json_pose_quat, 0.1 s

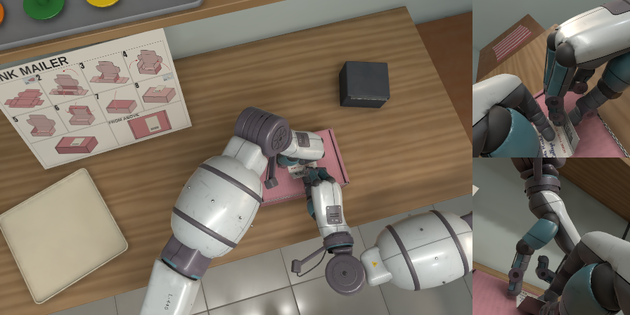R 768 -24 105, 69 -6 -72, 69 -22 69, 0, tips 23 49 154, 25 71 155, 9 55 81. L 817 -6 96, 1 7 -100, 7 99 7, 15, tips 21 -33 153, 23 -82 154, 9 -54 92. Camera 619 225 1007, 26 -10 -96, -29 -96 2
{"right": {"position": [0.768, -0.024, 0.105], "rotation": [0.257, 0.732, 0.568, 0.275], "gripper": 0.000, "thumb": [0.023, 0.049, 0.154], "index": [0.025, 0.071, 0.155], "middle": [0.009, 0.055, 0.081]}, "left": {"position": [0.817, -0.006, 0.096], "rotation": [0.005, 0.037, 0.999, 0.034], "gripper": 0.015, "thumb": [0.021, -0.033, 0.153], "index": [0.023, -0.082, 0.154], "middle": [0.009, -0.054, 0.092]}}

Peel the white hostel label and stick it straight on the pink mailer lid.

{"right": {"position": [0.767, -0.024, 0.105], "gripper": 0.003, "thumb": [0.022, 0.040, 0.153], "index": [0.024, 0.075, 0.155], "middle": [0.009, 0.055, 0.084]}, "left": {"position": [0.819, -0.003, 0.086], "rotation": [0.005, 0.037, 0.998, 0.043], "gripper": 0.016, "index": [0.022, -0.087, 0.156]}}
